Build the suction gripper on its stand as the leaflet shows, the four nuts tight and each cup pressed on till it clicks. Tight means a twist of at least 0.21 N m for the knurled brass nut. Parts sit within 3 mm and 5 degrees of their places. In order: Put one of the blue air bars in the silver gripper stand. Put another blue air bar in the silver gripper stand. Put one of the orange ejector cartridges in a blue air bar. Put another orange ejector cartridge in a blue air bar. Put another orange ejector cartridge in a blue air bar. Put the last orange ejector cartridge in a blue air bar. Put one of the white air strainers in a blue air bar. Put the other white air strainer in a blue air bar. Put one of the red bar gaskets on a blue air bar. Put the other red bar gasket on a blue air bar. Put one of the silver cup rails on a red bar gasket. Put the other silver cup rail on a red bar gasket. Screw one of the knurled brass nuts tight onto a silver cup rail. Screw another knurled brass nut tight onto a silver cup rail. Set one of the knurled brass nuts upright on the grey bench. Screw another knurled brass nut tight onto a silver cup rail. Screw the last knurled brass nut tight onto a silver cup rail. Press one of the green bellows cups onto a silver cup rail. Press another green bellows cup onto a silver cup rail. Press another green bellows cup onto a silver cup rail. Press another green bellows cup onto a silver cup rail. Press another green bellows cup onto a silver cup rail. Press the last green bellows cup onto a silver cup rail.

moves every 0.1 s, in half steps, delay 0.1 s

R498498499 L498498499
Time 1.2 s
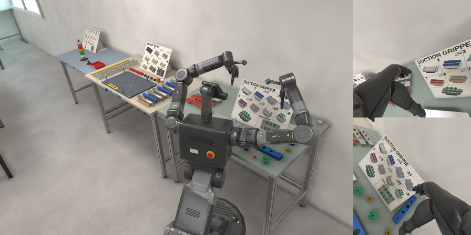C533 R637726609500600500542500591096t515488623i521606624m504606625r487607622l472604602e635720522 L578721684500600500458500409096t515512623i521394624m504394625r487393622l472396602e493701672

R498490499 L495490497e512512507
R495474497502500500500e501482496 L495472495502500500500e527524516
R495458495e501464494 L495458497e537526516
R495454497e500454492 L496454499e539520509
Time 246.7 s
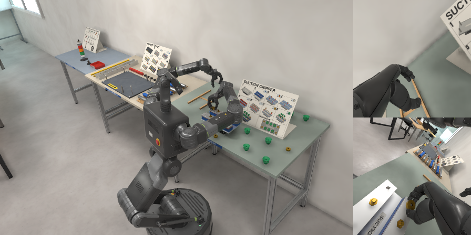C533 R542777693500600500430500571019t514530624i524564625m505563625r491540559l479540553e565734600 L554755739500600500420500440053t515487624i523419625m507419625r490460566l479461559e457724733

R501498496500578500500r499501499l500501498e503436470
R501498496500578500500
R501496496500580500500
R501496496502580500500t506533486i497481493r500501499e466420514
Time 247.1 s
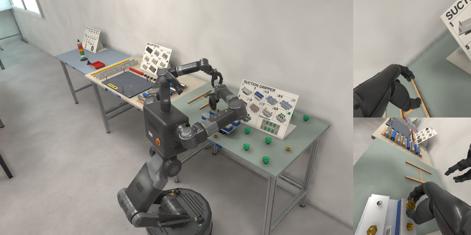C533 R541777693500600500478500598019t514530624i524564625m505563625r490542557l478541551e567721594 L554755739500600500420500440053t515487624i523419625m507419625r490460566l479461559e457724733

R501498496500578498500
R501496496500578498500
R501496496500580498500e451454543
R501498496500580498500
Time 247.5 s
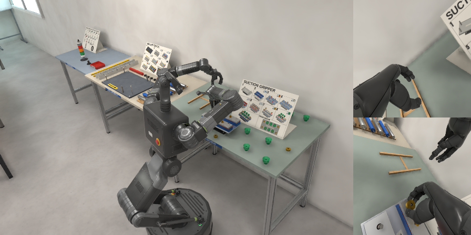C533 R541777693500600500533500595019t515530624i524565625m505563625r490542556l478542551e560707597 L554755739500600500420500440053t515487624i523419625m507419625r490460566l479461559e457724733

R501496498500580498500e463498552
R501496498500580498500e482534552
R501496496500562498500e488542546
R501496496500532498500
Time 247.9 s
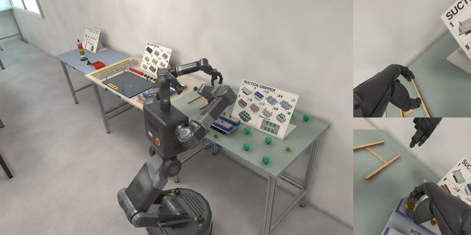C533 R541777693500600500578500562019t516530624i524565625m505563625r490542556l478542551e553706606 L554754739500600500420500440053t515487624i523419625m507419625r490460566l479461559e457724733

hold
R501496496t502533486m500484493r500501500
hold
Rt500518495i499490497m500492497
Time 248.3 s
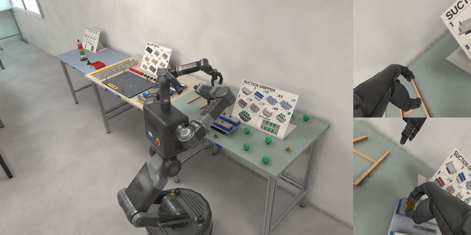C533 R541777693500600500586500550019t517530624i524565625m505562625r490543556l478542551e552709609 L554755739500600500420500440053t515487624i523419625m507419625r490460566l479461559e457724733

R501492496t501500500i500499500m499500500r500499500e502506501
R501490496t500499500i500501500m500501500r500499500e507516502
Rt500499500i499502500m500502500e508516500
R500492498t499499499i499502499m500502499e506514501
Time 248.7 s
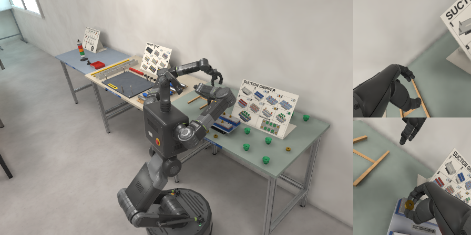C533 R542777692501600500586500550023t517527625i524566626m505563626r490542556l478541551e553710609 L554755739500600500420500440053t515487624i523419625m507419625r490460566l479461559e457724733

Rt500498500i500503500m500503500e503512503
R498494499500480500500t499492499i500507500m500508500r500498502l500500502e520528491
R500494498498446500500t499493500i500505500m501508500r500498506l500499503
R501494498499418502500t498496500l501498506
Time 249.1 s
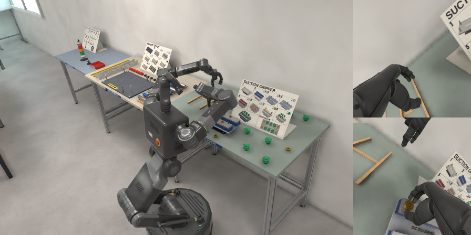C533 R541776693501600500581500558032t517523624i524571626m505569625r490541557l478541552e555713608 L554755739500600500420500440053t515487624i523419625m507419625r490460566l479461559e457724733

R501496496500408502500l500499503
R499498496500408502500r500500502e539532449
R498498499502408500500r500500502l500500502
R498498499502408501500l500500502
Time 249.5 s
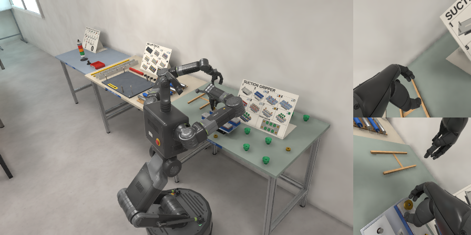C533 R542775692500600499530501595037t515520624i523573625m506573625r490540563l478540556e564719597 L554755739500600500420500440053t515487624i523419625m507419625r490460566l479461559e457724733

R498498499500410502500r500500502
R500500498500428502500r500500502l500500502
R500506498502462501500
R499510496
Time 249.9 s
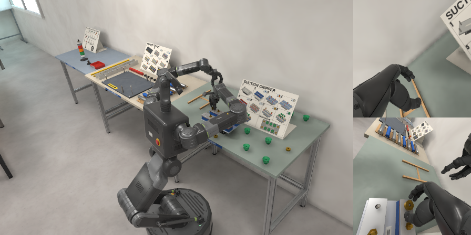C533 R542776693500600499476501597037t515520624i523573625m506573625r490540565l478540558e568729594 L554755739500600500420500440053t515487624i523419625m507419625r490460566l479461559e457724733

R497506497500498500500l501499501
hold
hold
hold
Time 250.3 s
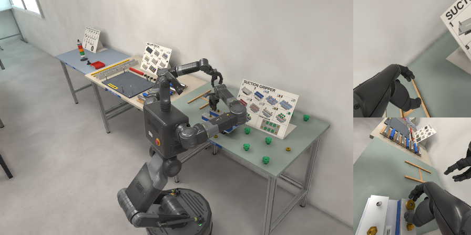C533 R542777693500600499473501596037t515520624i523573625m506573625r490540566l479539560e568731594 L554755739500600500420500440053t515487624i523419625m507419625r490460566l479461559e457724733

Rt500505500i500496500m500495500
hold
R499498496t500505500i500496500
Rt500504500i500496500m500495500
Rt500504500i500496500m500495500
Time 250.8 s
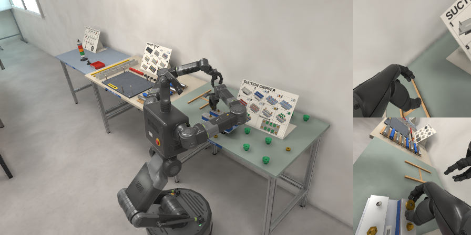C533 R542777693500600499473501596029t515525624i523569625m506568625r490540566l479539560e568731594 L554755739500600500420500440053t515487624i523419625m507419625r490460566l479461559e457724733

Rt500504500i500496500m500495500
Rt500501500i500498500m500501500
Rt501511497i500495499m500495498r500500499l500500499
Rt502524492i499489497m500488495r500500497l500500498
Rt503529488i498486495m499485493l501500497
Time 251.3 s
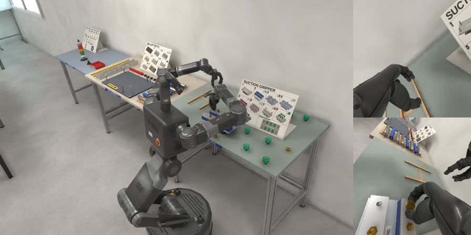C533 R542777692500600499473501596022t515529624i524566625m506566625r490540565l479539559e568731594 L554755739500600500420500440053t515487624i523419625m507419625r490460566l479461559e457724733

R500498498500514500500t502523492i498489496m499488495r500500497
R500498498500544500500t502523492i498488496m499487495r500500497l501501497e496466499
R501496498501568498500
R501496498501576498500r500500497l500500498
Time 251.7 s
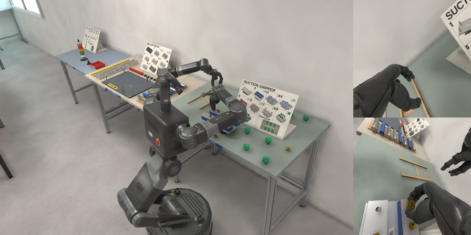C533 R541777692500600499493501600020t516530624i524564625m505565625r491540561l479539556e568729594 L554755739500600500420500440053t515487624i523419625m507419625r490460566l479461559e457724733

R501498498500578500500r500500497l500500498
R501498498500580500500l500500498e471458534
R501496498500580500500t501524492r499501498l500501498
R501496498501578498500t501525491m500487495l500501498
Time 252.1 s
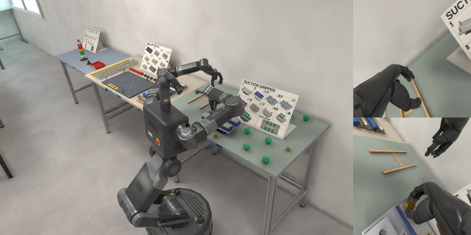C533 R541777693500600499546500589020t516529624i524564625m505564625r491540558l479540553e564719598 L554755739500600500420500440053t515487624i523419625m507419625r490460566l479461559e457724733

R503496497501578498500t501529489i498486496m500486494
R503496497500578500500t502532487i498485495m500484493r500501499l500501499e464512556
R503496497500578500500t502534485i498484494r500501499e469542559
R503496495500580500500l500501499e467560561
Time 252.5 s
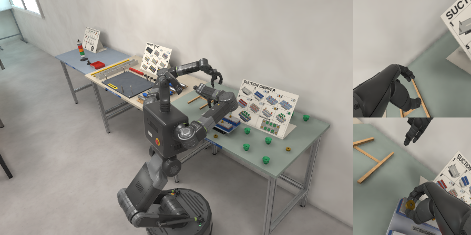C533 R541777693500600500586500551019t516529624i524563625m506564625r490541557l478541552e557717608 L554755739500600500420500440053t515487624i523419625m507419625r490460566l479461559e457723733

R501496496500566500500t503534485i497486495r500501499
R501496496500536500500
hold
R502496493
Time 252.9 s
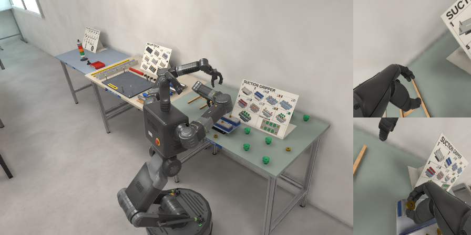C533 R541777693500600500599500516019t514529624i524563625m506564625r490542556l478542551e551725617 L554755739500600500420500440053t515487624i523419625m507419625r490460566l479461559e457723733

hold
Rt502520493i498492497m499490496r500501500
R502492493t500502500i500499500m500499500r500501500
R502490493t500499500i500501500m500501500r500499500
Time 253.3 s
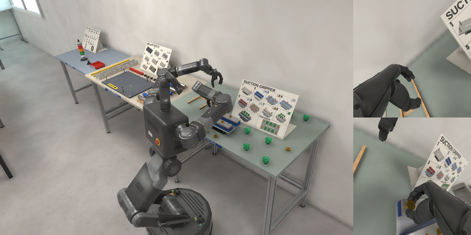C533 R541777693500600500599500516020t515529624i524563625m506564625r490542556l478542551e551725617 L554755739500600500420500440053t515487624i523419625m507419625r490460566l479461559e457724733

Rt499499500i500502500m500502500r500499500
R501492496t499500499i500502500m500503500
R499494496t499500499i500503500m500504500
R499494496498482500500t500494499i500508500m500508500r500499502l500499501
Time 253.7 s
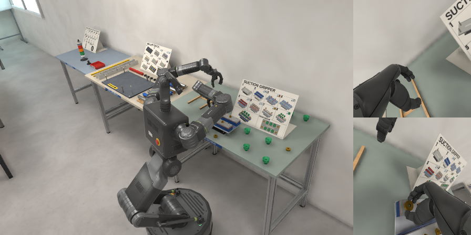C533 R542776692500600500599500516026t515524625i524566625m506567625r490542556l478542551e551724616 L554755739500600500420500440053t515487624i523419625m507419625r490460566l479461559e457724733

R499494496498444500500i500506500m500506500r500499506l500498505
R499494496499412502500i500505500r500499505l500498504
R501496496500400502500t500499500l501498504
R499498496500400502500t500501501r500500502l501499504
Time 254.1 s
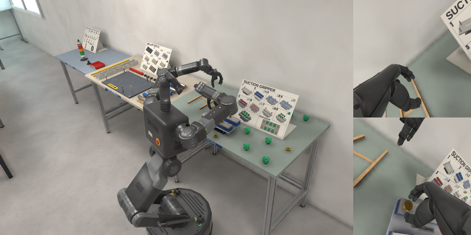C533 R542775692500600499583501556038t515519624i524572625m506573625r490540561l478540555e557724610 L554755739500600500420500440053t515487624i523419625m507419625r490460566l479461559e457724733

R497500497500398502500r500500502e544524436
R498500499500398502500l500501503
R498498499500402502500r500500502l500500502
R498496499503402503500r500500502
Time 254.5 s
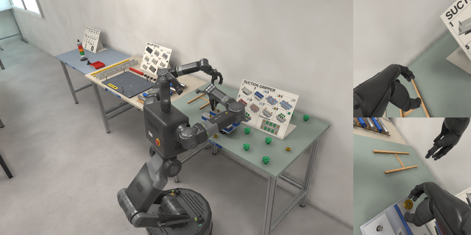C533 R542776692501600498526502597038t515520625i524573625m506573625r490540563l479539559e566729597 L554755739500600500420500440053t515487624i523419625m507419625r490460566l479461559e457724733

R500498498503406503500
R501498498501408504500r500500502
R498498499500406502500
R498498499500404502500
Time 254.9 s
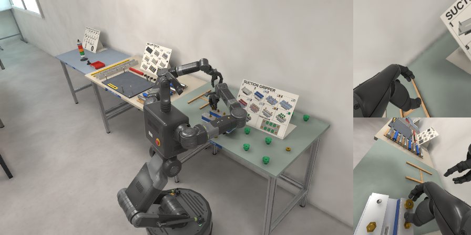C533 R542775692500600499461501592037t515520625i524573625m506573625r490540566l479539560e568738595 L554755739500600500420500440053t515487624i523419625m507419625r490460566l479461559e457724733

R498498499500402502500
R499498496500400502500e450488574
R497500497502404501500e441460580
R500496498502412500500e426448586
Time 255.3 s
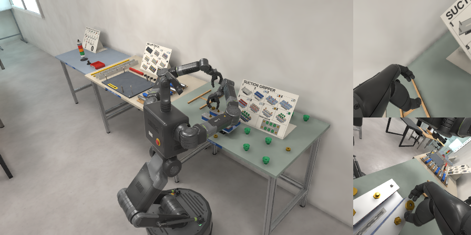C533 R542776692499600499411500545037t515520625i524573625m506573625r490540566l479539560e561741607 L554755739500600500420500440053t515487624i523419625m507419625r490460566l479461559e457724733

R500500498502436500500
R500506498502470500500
R501510496500492498500
R502506493
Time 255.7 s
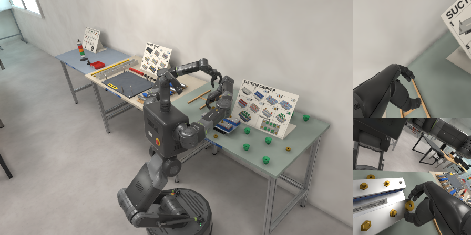C533 R542777693499600500400499510037t515520625i524573625m506573625r490540566l479539560e550735619 L554755739500600500420500440053t515487624i523419625m507419625r490460566l479461559e457724733

hold
hold
R498498499
R496500501
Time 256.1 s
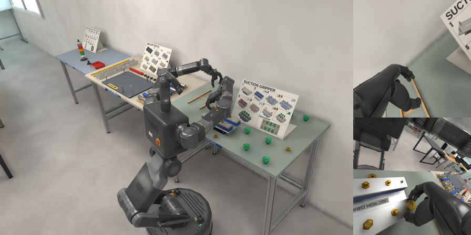C533 R542777692500600499400500510037t515520625i524573625m506573625r490540566l479539560e550736620 L554755739500600500420500440053t515487624i523419625m507419625r490460566l479461559e457724733

R494500501502500500500
hold
hold
hold
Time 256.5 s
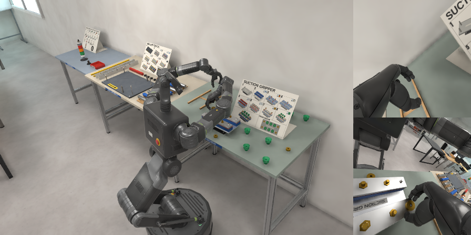C533 R541778693500600500400500510037t515520625i524573625m506573625r490540566l479539560e550736620 L554755739500600500420500440053t515487624i523419625m507419625r490460566l479461559e457724733

Rt500506500i500496500m500495500
hold
Rt500506500i500496501m500495500
Rt500506499i500496500m500494499
Rt500506500i500495500m500495500
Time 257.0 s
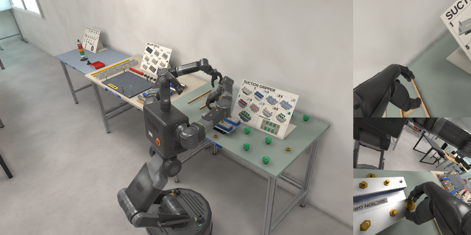C533 R541777693500600500400500510028t515526625i524569626m506568625r490540566l479539560e550736620 L554755739500600500420500440053t515487624i523419625m507419625r490460566l479461559e457724733

Rt500503500i500493500m500495500
Rt500500499m500501500
Rt501508498i499497499m500497499
Rt502522493i498492497m500491496r500500498l500501498
Rt504533488i497487495m499485494r500500497l501500497
